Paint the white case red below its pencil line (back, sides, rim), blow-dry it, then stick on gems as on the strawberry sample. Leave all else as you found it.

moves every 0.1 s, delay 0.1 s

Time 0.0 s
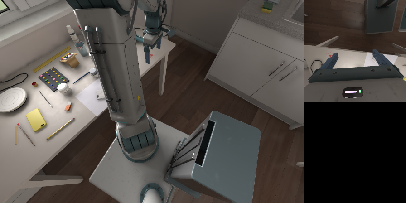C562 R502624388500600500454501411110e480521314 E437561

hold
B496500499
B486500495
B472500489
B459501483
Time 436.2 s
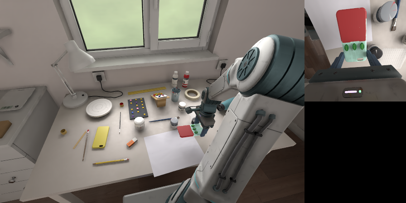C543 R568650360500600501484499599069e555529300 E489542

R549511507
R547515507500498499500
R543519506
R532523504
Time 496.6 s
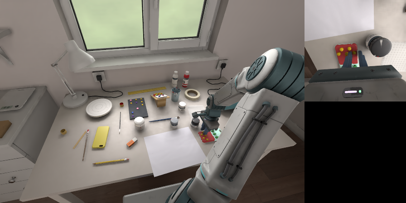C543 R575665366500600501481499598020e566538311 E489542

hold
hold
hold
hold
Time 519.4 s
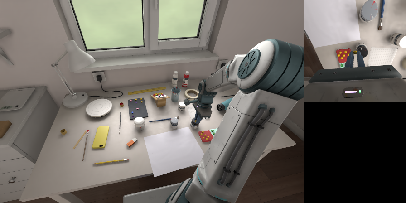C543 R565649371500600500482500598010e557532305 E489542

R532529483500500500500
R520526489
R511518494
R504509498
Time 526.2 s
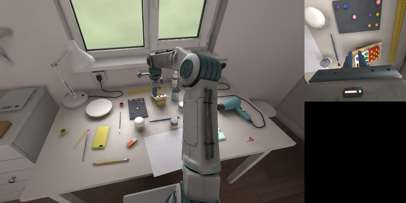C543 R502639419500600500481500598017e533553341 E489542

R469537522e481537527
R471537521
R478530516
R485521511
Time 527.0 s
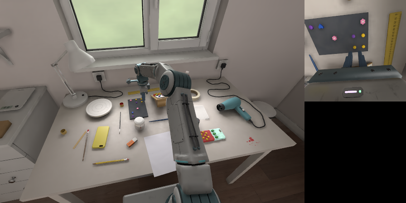C543 R485658431500600500481500598017e521574355 E489542

hold
hold
R498503499
R496508499
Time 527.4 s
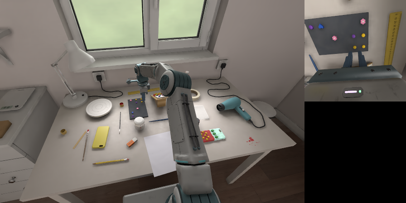C543 R485658431500600500481500598017e521573355 E489542

R495513499
R496515499
R497512499
R498507500
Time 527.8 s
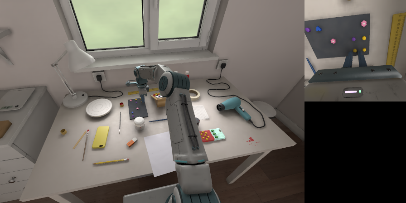C543 R483663431500600500481500598017e520575356 E489542

hold
hold
R501500500500500500493
hold
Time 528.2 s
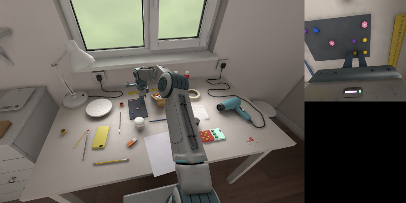C543 R482665431500600500481500598017e520576356 E489542

hold
R500500500500500500497
hold
hold
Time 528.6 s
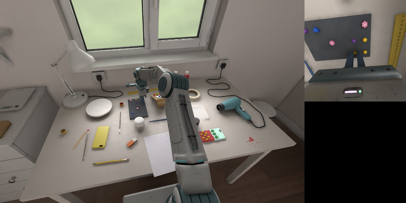C543 R483665431500600500481500598010e520576356 E489542

R500500500500500500495
hold
hold
hold
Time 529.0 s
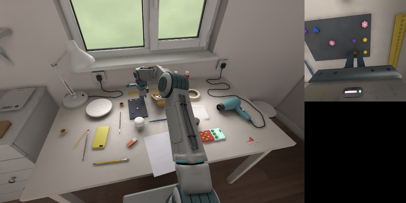C543 R483665431500600500481500598010e520576356 E489542

hold
hold
R501494499
R503487498
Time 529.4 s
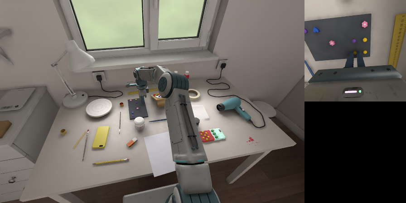C543 R483665431500600500481500598010e520576356 E489542

R510475493
R517467488
R524461483
R528460481e524465478
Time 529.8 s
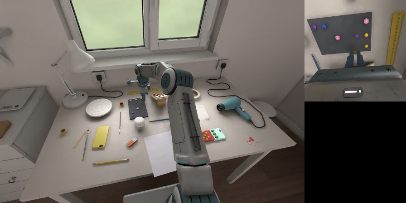C543 R486656428500600501481499598010e523569353 E489542

R530461479
R533466478
R536477474
R541489472
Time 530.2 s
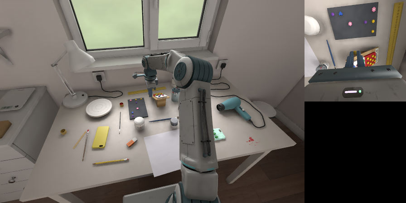C543 R499640419500600501481499598010e532554342 E489542

R544498470
R546502470
R546505469e523482474
R545508469
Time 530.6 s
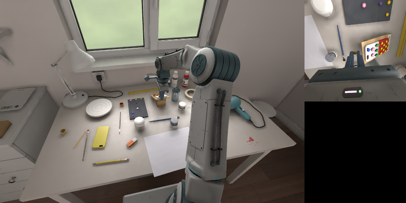C543 R517638407500600501481499598010e541543330 E489542

R545510469
R545510469
R546509469
R546509469
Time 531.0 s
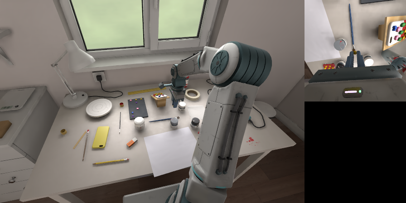C543 R536642394500600501481499598010e549537320 E489542

R545510469
R545510469e516495480
R546510469
R546511469
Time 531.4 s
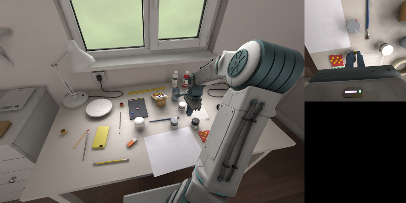C543 R557646379500600501481500598010e557533309 E489542

R543514471
R541519472
R538524474
R533527478
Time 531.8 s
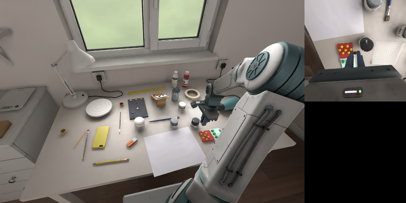C543 R573652368500600500481500598010e561533305 E489542

R522523485
R512516492
R504508497
R501503499
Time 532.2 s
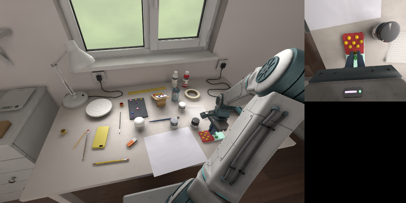C543 R583661362500600500481500598010e568536306 E489542

hold
hold
hold
R500502500
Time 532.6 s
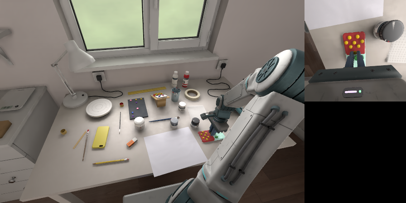C543 R584662361500600500481500598010e568536306 E489542

R500504500
R500507500
R500509500
R500508500
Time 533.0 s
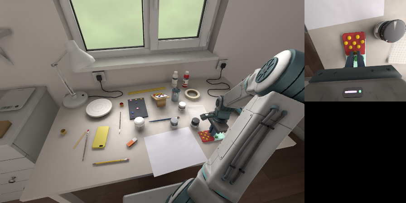C543 R584664361500600500481500598010e569537307 E489542

R500505500
hold
hold
R500503500
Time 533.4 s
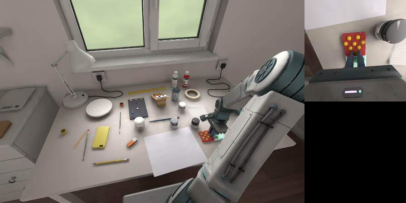C543 R584665361500600500481500598010e569538308 E489542

R500502500500500500507
hold
R500502500500500500510
R500502500500500500504
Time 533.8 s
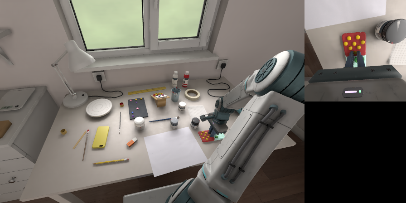C543 R584665361500600500481500598019e569538308 E489542

hold
hold
hold
hold
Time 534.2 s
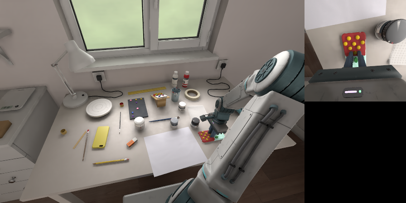C543 R584665361500600500481500598014e569538308 E489542

hold
R500500500
R500497500
R500494500e501498495
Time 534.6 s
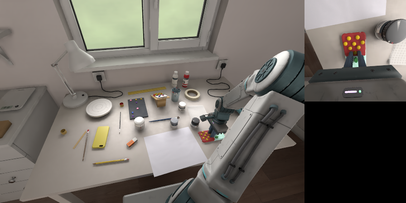C543 R584665361500600500481500598014e569538307 E489542

R500493500
R500495500
hold
hold
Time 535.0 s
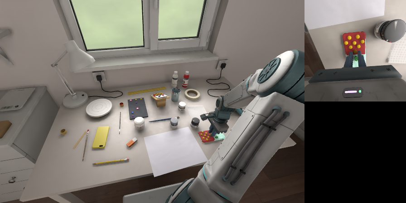C543 R584663361500600500481500598014e569537306 E489542

R500501500500500500494
hold
hold
hold
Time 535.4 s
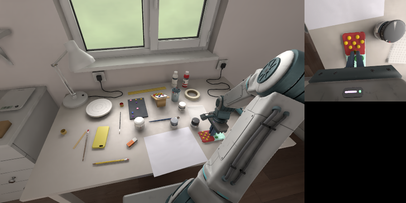C543 R583663361500600500481500598006e569537306 E489542

R500500500500500500494
R500502500
R500504500
R500504500
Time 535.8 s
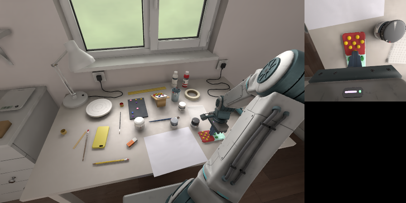C543 R584663361500600500481500598000e569537306 E489542

R500504500
hold
hold
R499498501
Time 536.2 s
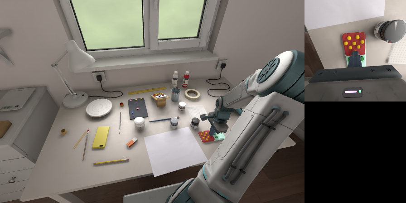C543 R584663361500600500481500598000e569537307 E489542

R496491503
R487479510
R477471517500500500510
R469471524500500500506
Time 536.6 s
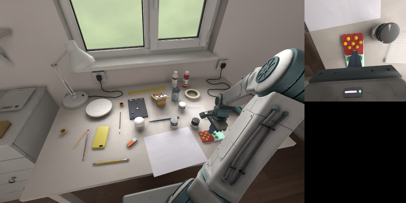C543 R581659363500600500481500598000e566536305 E489542

R464474528500500500507
R461480530
R460485531500500500504e490502513
R460489531
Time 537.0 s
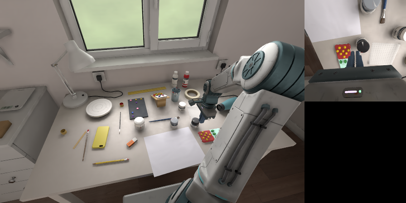C543 R567648374501600500481500598004e558533307 E489542

R460489531
R458489531
R459490531500500500503
R460490531
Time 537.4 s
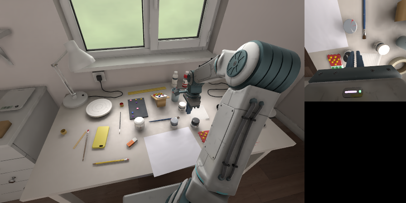C543 R550644387501600500481500598006e554535314 E489542

R459489531
R459490532
R459491532500500501504e488515525
R459493533e487518527
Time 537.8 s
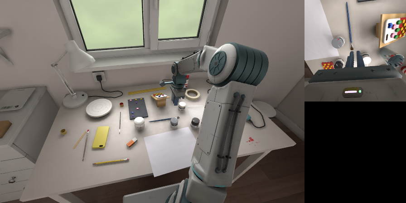C543 R533639400501600500481500598008e548540324 E489542

R457496533e483520528
R455499534e479523530
R455500534501500500504e476526530
R457504534e474529530
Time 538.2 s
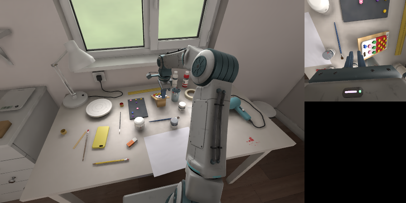C543 R515637414500600500481500598012e541548336 E489542

R458509532e473533530
R462520529
R466530527
R468537525
